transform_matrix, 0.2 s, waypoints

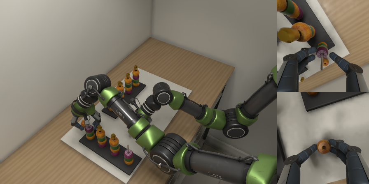R 582 -56 35, 32 -12 -94, -34 -94 0, 29, tips 0 -23 145, 12 24 147, -12 24 146. L 741 88 109, 0 0 -100, 77 64 0, 36, tips 0 26 145, 12 -26 147, -12 -27 146. Base. Camera 300 519 900, 30 -63 -71, -90 -43 0
right matrix: 0.884 -0.343 0.317 0.582 -0.323 -0.939 -0.117 -0.056 0.338 0.001 -0.941 0.035; gripper: 0.029; thumb: 0.000 -0.023 0.145; index: 0.012 0.024 0.147; middle: -0.012 0.024 0.146
left matrix: -0.642 0.767 0.000 0.741 0.767 0.642 0.003 0.088 0.002 0.002 -1.000 0.109; gripper: 0.036; thumb: 0.000 0.026 0.145; index: 0.012 -0.026 0.147; middle: -0.012 -0.027 0.146
base: 0.000 0.000 0.000

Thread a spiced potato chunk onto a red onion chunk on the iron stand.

right matrix: 0.881 -0.349 0.321 0.573 -0.328 -0.937 -0.119 -0.038 0.342 0.000 -0.940 0.065; gripper: 0.014; thumb: 0.000 -0.014 0.142; index: 0.012 0.015 0.145; middle: -0.012 0.018 0.145
left matrix: -0.638 0.770 0.005 0.733 0.770 0.638 0.002 0.106 -0.001 0.005 -1.000 0.159; gripper: 0.044; thumb: 0.000 0.031 0.145; index: 0.012 -0.030 0.146; middle: -0.012 -0.030 0.146
